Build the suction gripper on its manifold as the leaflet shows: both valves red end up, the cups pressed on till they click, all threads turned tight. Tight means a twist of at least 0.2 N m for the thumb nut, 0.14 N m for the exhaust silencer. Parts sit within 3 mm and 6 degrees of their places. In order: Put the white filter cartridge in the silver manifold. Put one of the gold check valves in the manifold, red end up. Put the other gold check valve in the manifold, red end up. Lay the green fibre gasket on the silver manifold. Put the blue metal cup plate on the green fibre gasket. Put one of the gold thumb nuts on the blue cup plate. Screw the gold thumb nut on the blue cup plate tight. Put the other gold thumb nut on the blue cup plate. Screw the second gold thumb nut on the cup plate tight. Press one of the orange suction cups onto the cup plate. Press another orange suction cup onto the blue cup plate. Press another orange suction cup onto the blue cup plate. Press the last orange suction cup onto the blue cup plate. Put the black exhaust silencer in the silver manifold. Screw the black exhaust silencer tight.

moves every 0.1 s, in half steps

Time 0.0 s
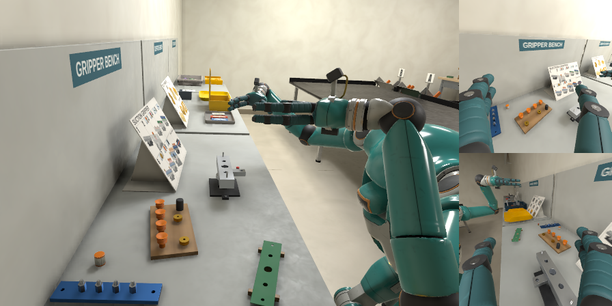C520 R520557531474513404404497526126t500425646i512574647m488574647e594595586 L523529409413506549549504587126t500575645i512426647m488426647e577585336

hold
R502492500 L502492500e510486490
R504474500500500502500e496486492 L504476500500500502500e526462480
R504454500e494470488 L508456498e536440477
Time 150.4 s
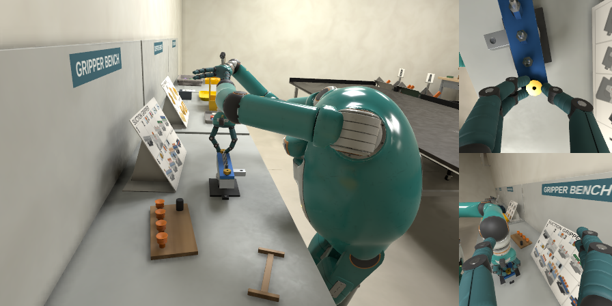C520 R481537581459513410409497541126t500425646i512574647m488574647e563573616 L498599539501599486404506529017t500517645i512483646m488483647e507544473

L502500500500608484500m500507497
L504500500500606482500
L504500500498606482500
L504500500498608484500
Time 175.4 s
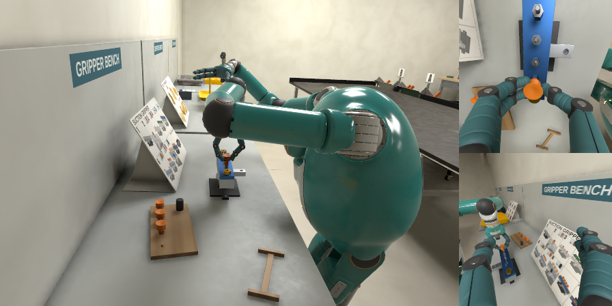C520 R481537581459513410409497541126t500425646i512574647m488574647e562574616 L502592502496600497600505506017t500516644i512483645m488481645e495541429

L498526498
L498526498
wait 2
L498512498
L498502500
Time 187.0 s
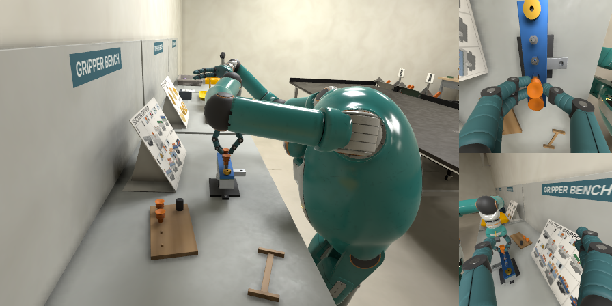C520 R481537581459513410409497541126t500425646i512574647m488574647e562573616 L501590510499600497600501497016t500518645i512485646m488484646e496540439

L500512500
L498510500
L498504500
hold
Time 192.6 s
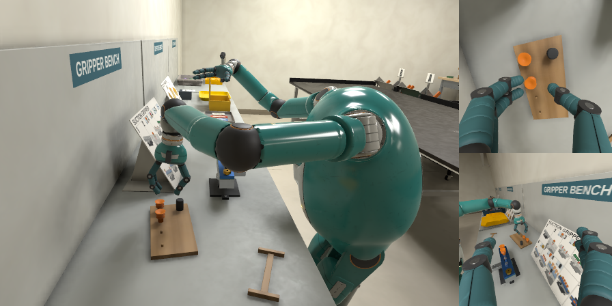C520 R481537581458513410409497542126t500425646i512574647m488574647e562573616 L457603454493600502600507497038t500528646i512473647m488473647e505546392

L467528461493500477500
L484514480
L495504493500500498500
hold
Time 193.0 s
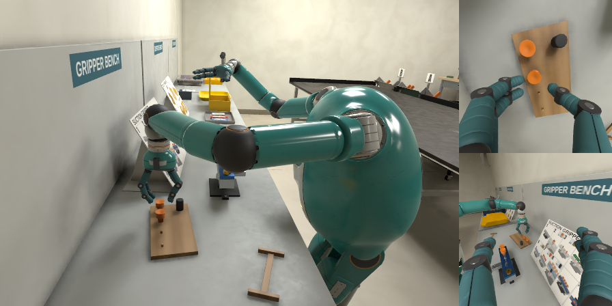C520 R481537581459513410409497541126t500425646i512574647m488574647e562573616 L454606450501600500600499497038t500528646i512473647m488473647e503548395

hold
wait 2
L498500502
L498498502
hold
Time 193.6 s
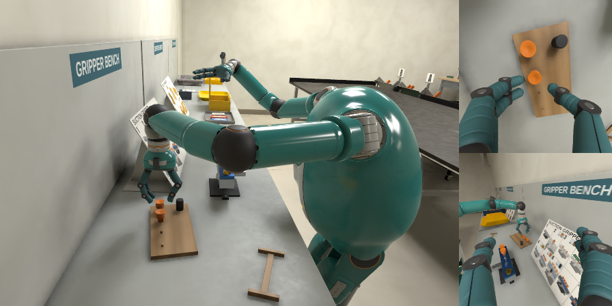C520 R481537581459513410409497541126t500425646i512574647m488574647e562573616 L454606451500600500600500497038t500528646i512473647m488473647e503548395

hold
hold
L500516498
L500534496498500500500
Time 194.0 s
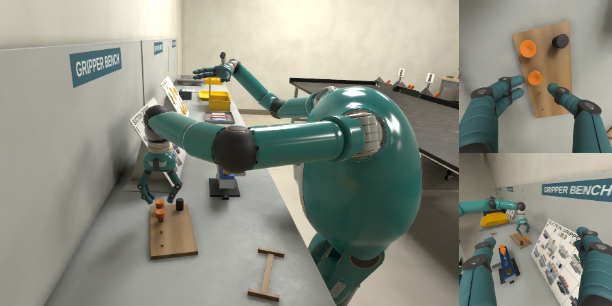C520 R481537581459513410409497541126t500425646i512574647m488574647e562573616 L454608450500600500600500497038t500528646i512473647m488473647e503548395

L500546498
L500546500
L502540500
L500530498e500506498
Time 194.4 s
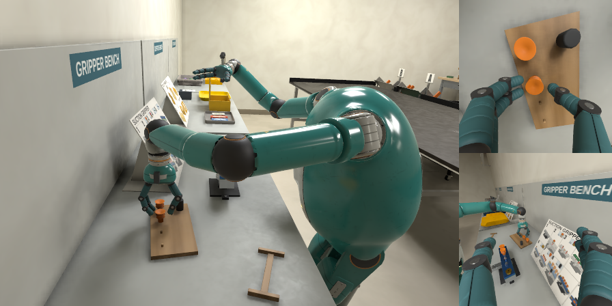C520 R481537581459513410409497541126t500425646i512574647m488574647e562573616 L454617450500600499600499497038t500528646i512473647m488473647e503553395

L500516498
hold
hold
hold
Lt500495500i500504500m500505500
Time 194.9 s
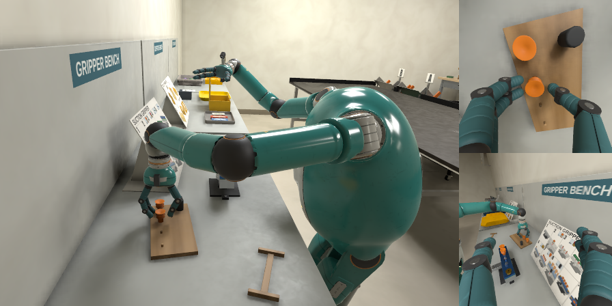C520 R481537581459513410409497541126t500425646i512574647m488574647e562574616 L454618450500600499600500497038t500528646i512473647m488473647e503553395

Li500505500
Lt500495500i500505500m500505500
Lt500495500i500505500m500505500
Lt500495500i500505500m500505500
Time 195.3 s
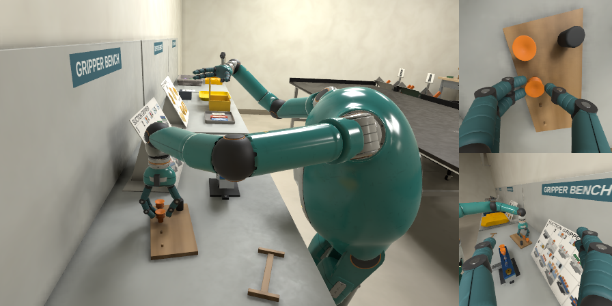C520 R481537581459513410409497541126t500425646i512574647m488574647e562574616 L454618450500600499600500497028t500523646i512478647m488478647e503553395

Lt500495500i500505500m500505500
Lt500495500i500505500m500505500
Lt500499500i500501500m500501500
Lt500495498i500503499m500503499
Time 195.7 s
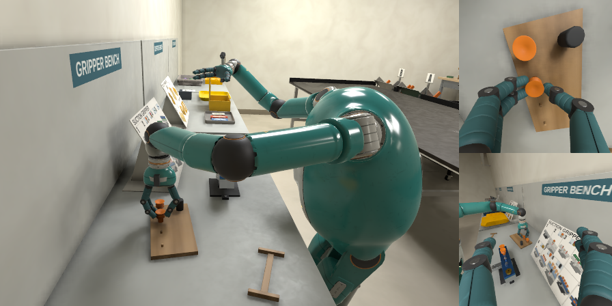C520 R481537581459513410409497541126t500425646i512574647m488574647e562574616 L454618450500600499600500497022t500520646i512481647m488481647e503553395

Lt500491496i500506497m500506497
Lt500489496i500508497m500508497
hold
Li500508498
hold
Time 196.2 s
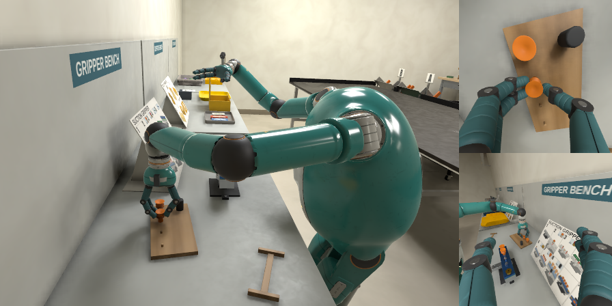C520 R481537581459513410409497541126t500425646i512574647m488574647e562574616 L454618450500600499600500497018t500518645i512482646m488483646e503553395

hold
L502474504500500502500
L507448511503500508500
L524432533507500525500
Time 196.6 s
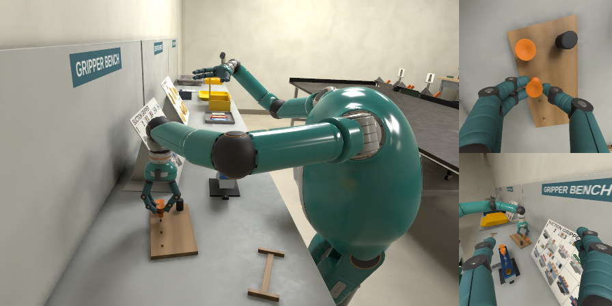C520 R481537581459513410409497541126t500425646i512574647m488574647e562574616 L454613451498600500600502497017t500517645i512483646m488484646e503550394

L542434554511500545500
L554432568516500554500
L559432576520502552500
L560434582523502544500
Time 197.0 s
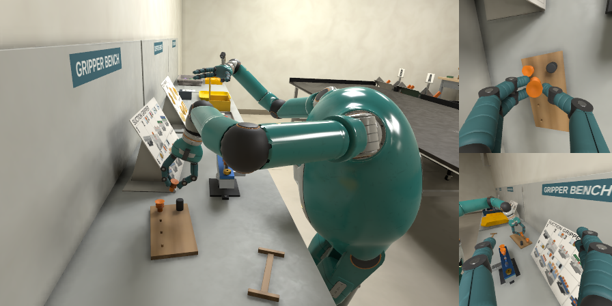C520 R481537581459513410409497541126t500425646i512574647m488574647e562574616 L464598465462592510592538499017t500517645i512483646m488484646e507544387

L560438584524504532500
L558438584520504514500
L558438584516504500500
L556444588508502485500
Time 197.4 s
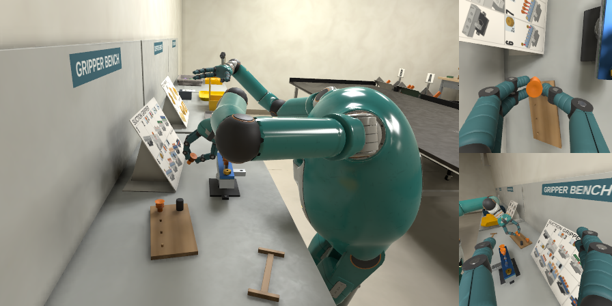C520 R481537581459513410409497541126t500425646i512574647m488574647e562574616 L476584483450583525586550504017t500517645i512483646m488484646e504541394

L559450590499502472500
L559464596490502463500
L560482598481502456500
L557502594475502455500
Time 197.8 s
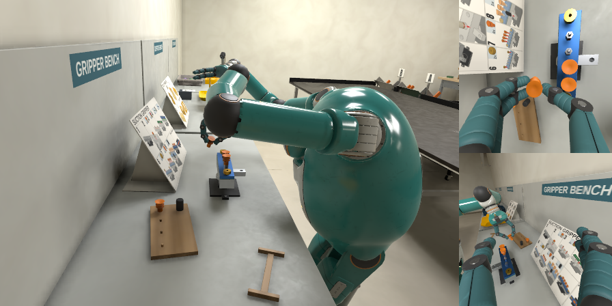C520 R481537581459513410409497541126t500425646i512574647m488574647e562574616 L490577503474595519596526500017t500517645i512483646m488484646e496536419

L552518585473502459500
L542526568476500468500
L532526549482500480500
L517518526491500491500
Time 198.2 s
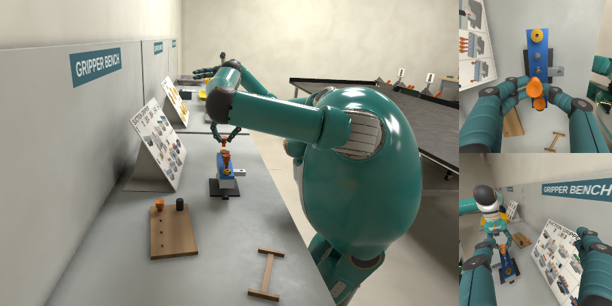C520 R481537581459513410409497541126t500425646i512574647m488574647e562574616 L500581518498600502600502497017t500517645i512483646m488484646e496536444

L505506509
L500500500500500500500
hold
hold
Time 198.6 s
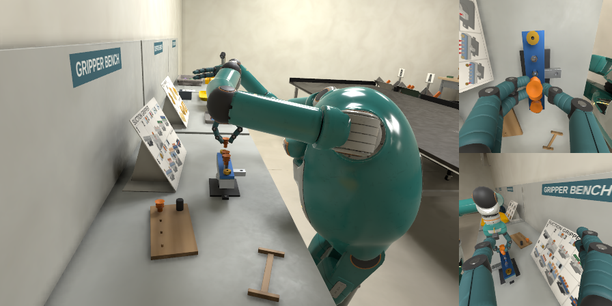C520 R481537581459513410409497541126t500425646i512574647m488574647e562574616 L500582519500600500600500497017t500517645i512483646m488484646e497537446

L500506500
L500514498498500500500
L500520498
L500522498
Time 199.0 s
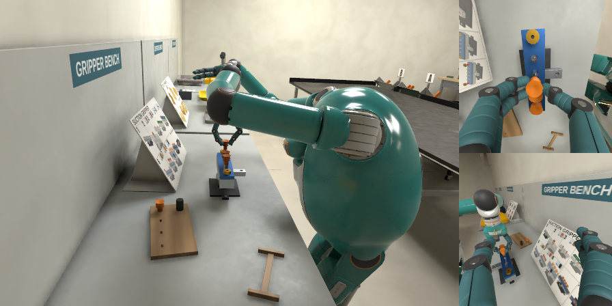C520 R481537581459513410409497541126t500425646i512574647m488574647e562574616 L500585519500600499600500497017t500517645i512483646m488484646e497538446

L500522498
L500522500
L500520500
L500518500
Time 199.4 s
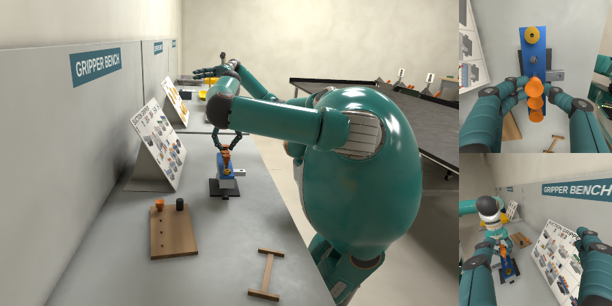C520 R481537581459513410409497541126t500425646i512574647m488574647e562574616 L500589519500600499600500497019t500518645i512482647m488483646e496541445

L500514500t500492497m500505498
L500510500
Lt500492497
L500502500
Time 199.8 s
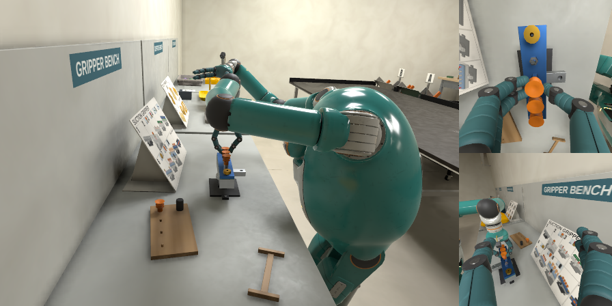C520 R481537581459513410409497541126t500425646i512574647m488574647e562574616 L500591519500600500600500497019t500518645i512482646m488483646e496542445

Lt500491497i500508497m500506498
Li500509497
Lt500489496i500510496m500508498
L500504500t500480491i500517493m500515495
L500508500t500471484i500524489m500522490
L500512500t500470484i500525489m500523490
L500516500498500500500
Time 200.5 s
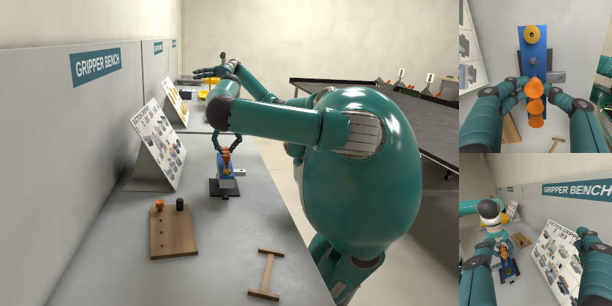C520 R481537581459513410409497541126t500425646i512574647m488574647e562574616 L500592519499600500600501497017t500517644i512482646m488484646e496542445

L500520500
L500524500t500472485
L500526498t500471485i500524490
L500528498
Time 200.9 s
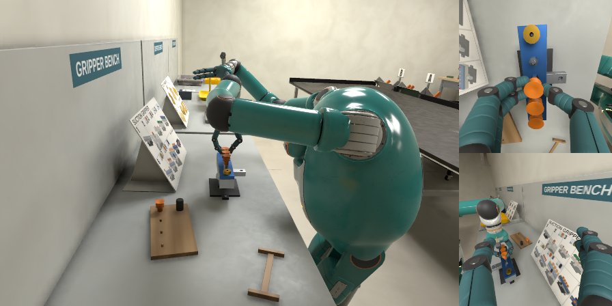C520 R481537581459513410409497541126t500425646i512574647m488574647e562574616 L500592519499600500600501497017t500517644i512482646m488484646e496542445

hold
hold
L500514500
L500502500
L500498500
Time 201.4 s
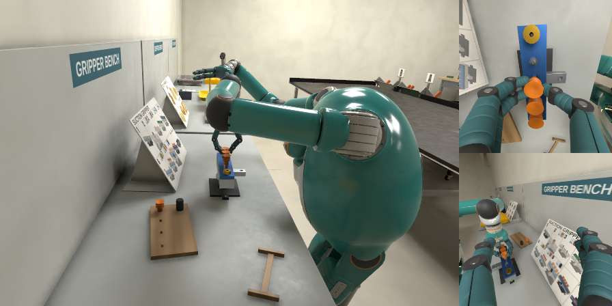C520 R481538581459513410409498541126t500425646i512574647m488574647e562574616 L500592519499600499600501497017t500517644i512482646m488484646e496542446

L500496500
hold
hold
hold
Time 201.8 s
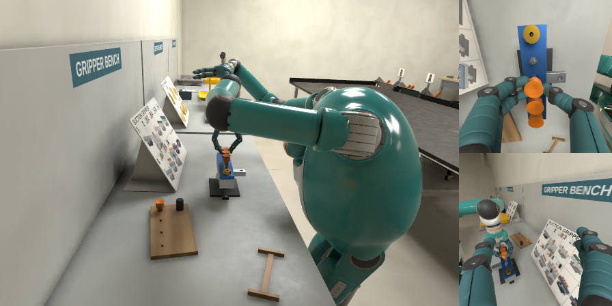C520 R481537581459513410409497541126t500425646i512574647m488574647e562574616 L500592519499600499600501497017t500517645i512482646m488484646e496542446

hold
L500496500t500477489i500518493m500518493
Lt500492497i500506498m500506498
L500494500t500501500i500499500m500499500
L500494500t500502500i500498500m500498500
Lt500503500i500497500m500497500
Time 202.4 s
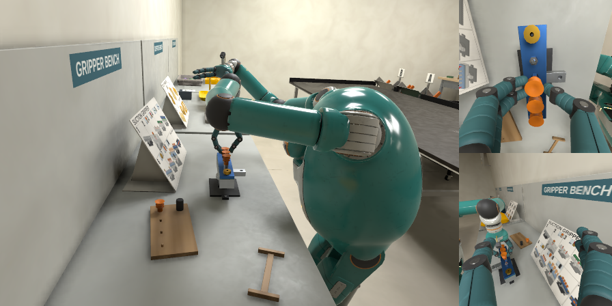C520 R481537581459513410409497541126t500425646i512574647m488574647e562573616 L500591519499600499600501497023t500520645i512479647m488481647e496541446

Lt500503500i500497500m500496500
Lt500504500i500496500m500495500
Lt500504500i500498500
hold
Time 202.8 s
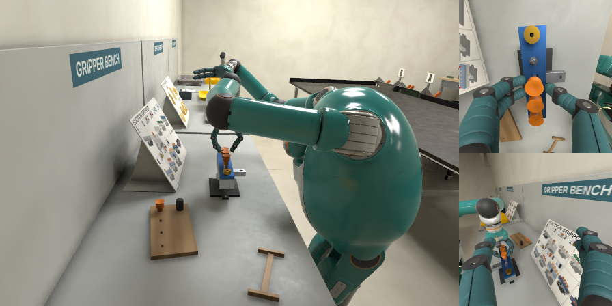C520 R481537581459513410409497541126t500425646i512574647m488574647e562574616 L500591519499600499600501497032t500525645i512476647m488476647e496541446

hold
hold
L502502500
hold
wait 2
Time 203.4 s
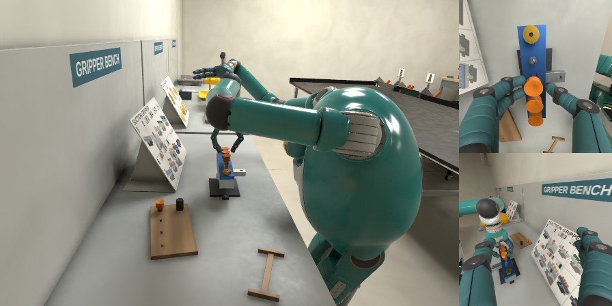C520 R481537581459513410409497541126t500425646i512574647m488574647e562574616 L501591519499600499600501497033t500525645i512476647m488475647e496541446

L494474499502500502500t500503500i500497500m500498500
L483454496504500504500
L449462490516500518500m500498500
L413488476530502533500
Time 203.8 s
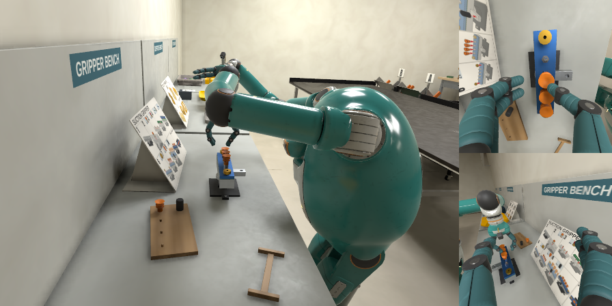C520 R481537581459513410409497541126t500425646i512574647m488574647e562573616 L493584518490599507599510498038t500528645i512473647m488474647e496538442

L404510451533504543500
L415524427529504543500
L428532414518504538500
L435534407505502530500
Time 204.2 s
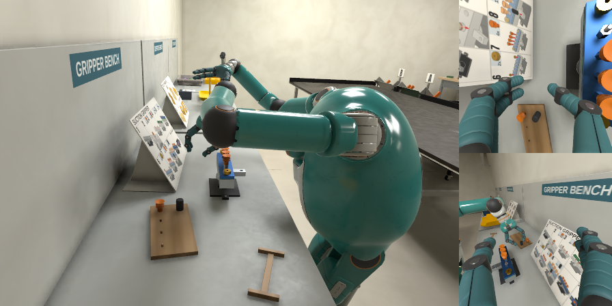C520 R481537581459513410409497541126t500425646i512574647m488574647e562574616 L474589502462589525592540499038t500528645i512473647m488473647e496543416

L439536406493502513500
L439536406484502498500
L437536405478502480500
L437536405474500467500
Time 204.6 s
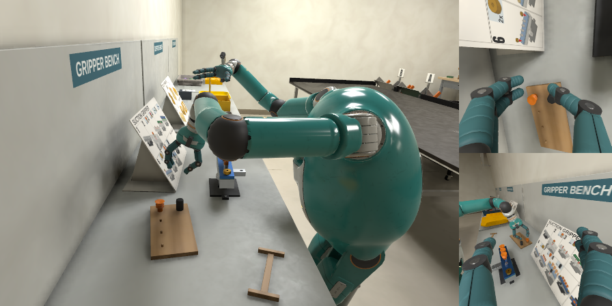C520 R481537581459513410409497542126t500425646i512574647m488574647e562574616 L461597481468594514594534493038t500528645i512473647m488473647e500544402

L440534412475500457500
L445532424479502456500
L459532444486502463500
L476530463491502475500
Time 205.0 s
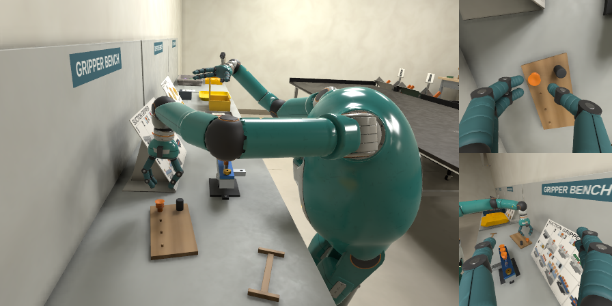C520 R481537581458513410409497542126t500425646i512574647m488574647e562574616 L451604466497600502599504489038t500528645i512473647m488473647e499546405

L490520481495502489500
L497506494498500496500
L500500500
hold
hold
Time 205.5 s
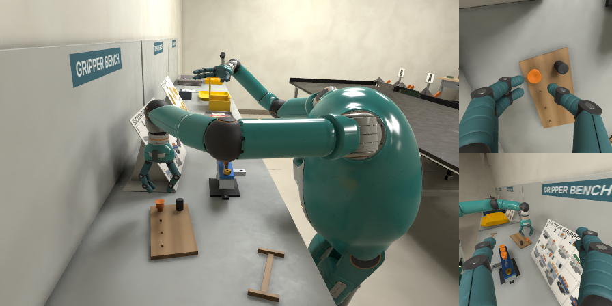C520 R481537581459513410409497541126t500425646i512574647m488574647e562574616 L450606465500600500599500489038t500528645i512473647m488473647e498547407

hold
L498498500
hold
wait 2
L500516502
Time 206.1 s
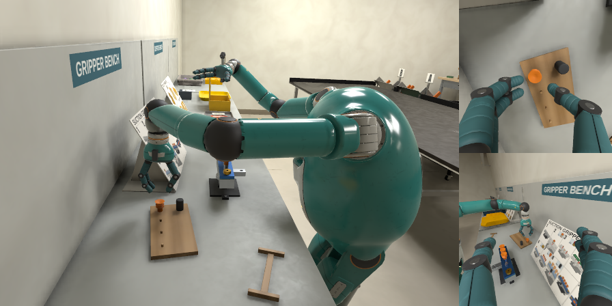C520 R481537581459513410409497541126t500425646i512574647m488574647e562574616 L450606465500600500599500489038t500528645i512473647m488473647e498547407

L498534502
L500546500
L500546500
L500540500
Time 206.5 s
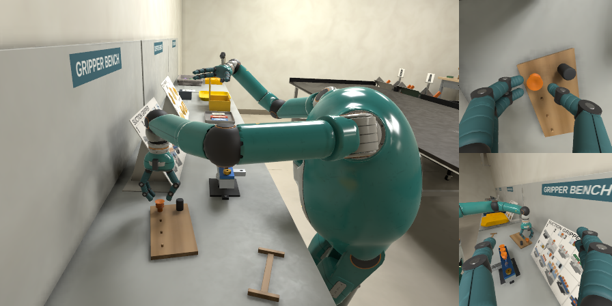C520 R481537581459513410409497541126t500425646i512574647m488574647e562574616 L450614465500600500599500489038t500528645i512473647m488473647e498551408

L500530500
L500518500
hold
hold
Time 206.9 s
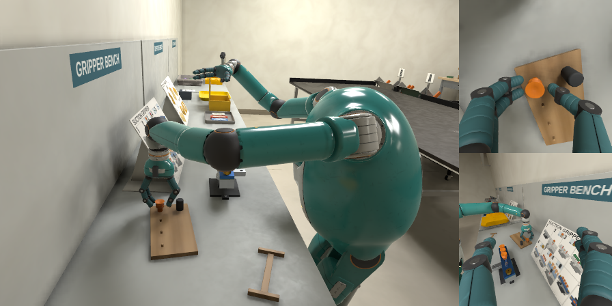C520 R481537581459513410409497541126t500425646i512574647m488574647e562574616 L450619465500600500599500489038t500528645i512473647m488473647e498553408

hold
Lt500496500i500505500m500505500
hold
Lt500496500i500505500m500505500
Lt500496500i500505500m500505500
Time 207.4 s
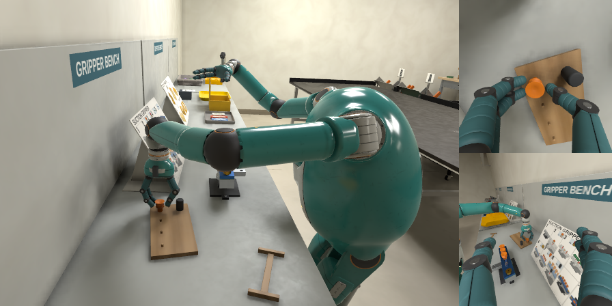C520 R481537581459513410409497541126t500425646i512574647m488574647e562574616 L450619465500600500599500489029t500524645i512478647m488478647e498553408

Lt500496500i500505500m500505500
Lt500496500i500505500m500505500
Lt500496500i500505500m500506500
Lt500501500i500505500m500501500
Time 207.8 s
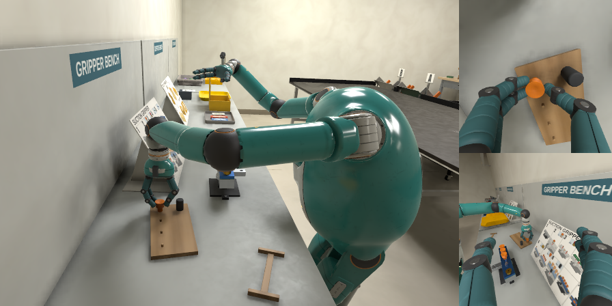C520 R481537581459513410409497541126t500425646i512574647m488574647e562574616 L450618465500600500599500489022t500521646i512483647m488482647e498553408

Lt500499500i500501500m500502499
Lt500495498i500503498m500504498
Lt500490497i500504498m500506498
Lt500492497
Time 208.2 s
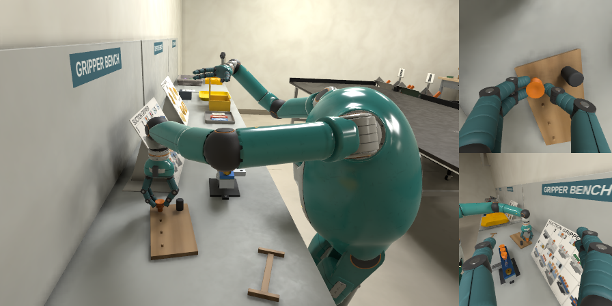C520 R481537581459513410409497541126t500425646i512574647m488574647e562574616 L450618465500600500599500489020t500520645i512484646m488483647e498553408

Lt500493498
hold
hold
L502474504500500502500
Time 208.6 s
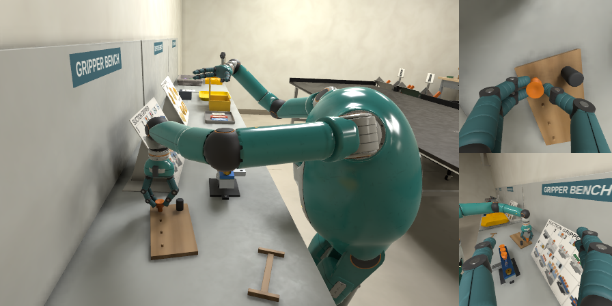C520 R481537581459513410409497541126t500425646i512574647m488574647e562574616 L450618465500600500599500489019t500519645i512484646m488483647e498553408

L507450511501500506500
L523442540507500525500
L540452566515498543500
L550452583524498552500i500505498m500506498
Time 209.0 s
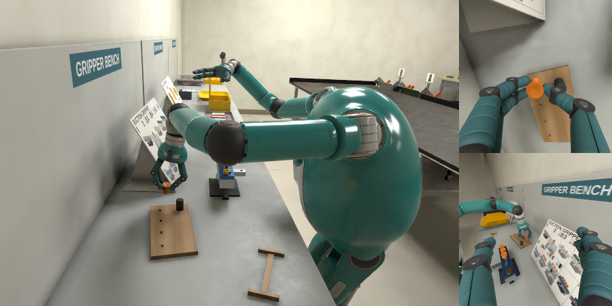C520 R481537581459513410409497541126t500425646i512574647m488574647e562574616 L455606475477597507597523491018t500519645i512484646m488483647e499548404

L554452588530500551500t500493498i500506498m500507498
L555454592531500543500
L553456593530500531500t500492498m500507498
L551454593524500515500
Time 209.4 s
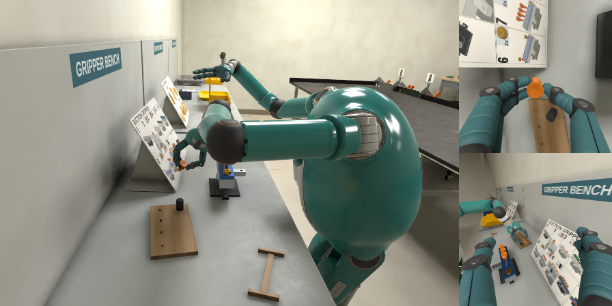C520 R481537581459513410409497541126t500425646i512574647m488574647e562574616 L466596495451583527586551500017t500519645i512485646m488484646e499548404

L551452593518500502500t500492497i500506498
L549452593508500485500
L549454591497500472500
L556456588486500461500
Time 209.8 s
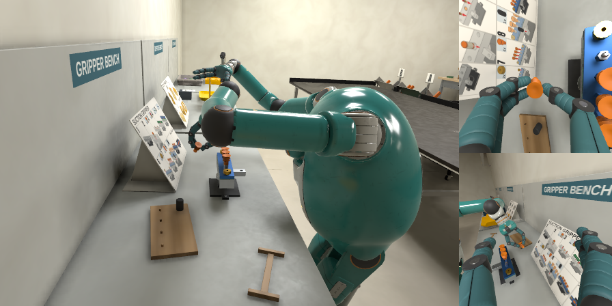C520 R481537581459513410409497541126t500425646i512574647m488574647e562574616 L477586515463588529592539501017t500518645i512485646m488484646e495544421

L568464583475498455500
L576476566469498455500
L578488547467498459500
L567500526472498469500
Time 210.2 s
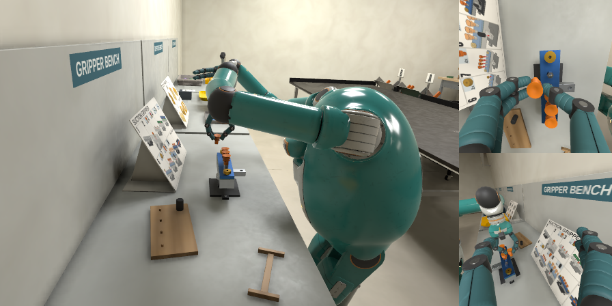C520 R481537581459513410409497541126t500425646i512574647m488574647e562574616 L494582528493599507600507497017t500518645i512485646m488484646e497537448

L554504512480498480500
L530506503489500491500
L510502501496500496500
hold
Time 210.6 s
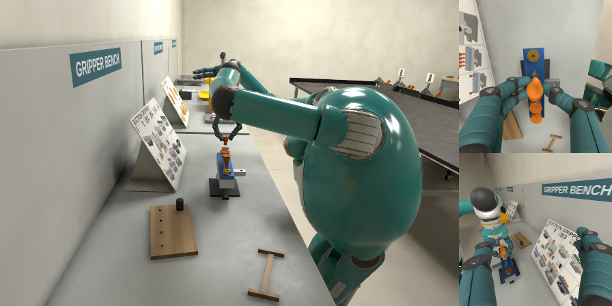C520 R481537581459513410409497541126t500425646i512574647m488574647e562574616 L500583528500600499600500497017t500518645i512485646m488484646e499537455

hold
L498508500498500502500
L498516500496500502500
L498520500
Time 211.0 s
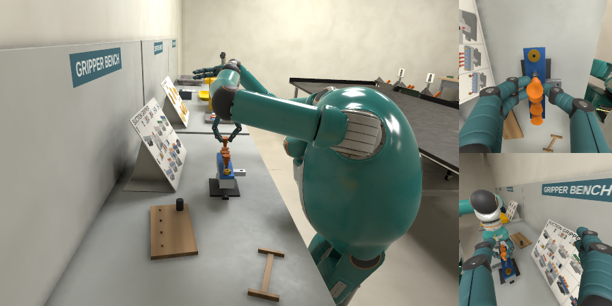C520 R481537581459513410409497541126t500425646i512574647m488574647e562574616 L500585528499600498600501497017t500518645i512485646m488484646e499537456

L498520500498500500500
L498522500
L500520500
L500518500
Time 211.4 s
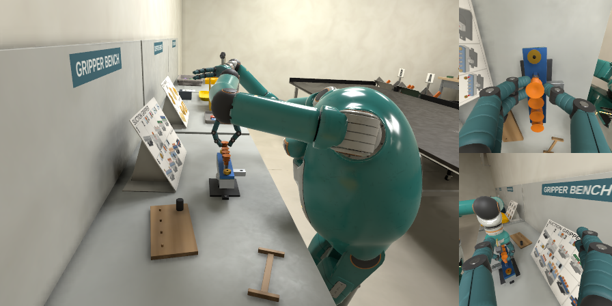C520 R481537581459513410409497541126t500425646i512574647m488574647e562574616 L500589528499600497600501497019t500520645i512484646m488483647e499540456

L500516500
L500512500t500491497m500509497
L500508500
hold
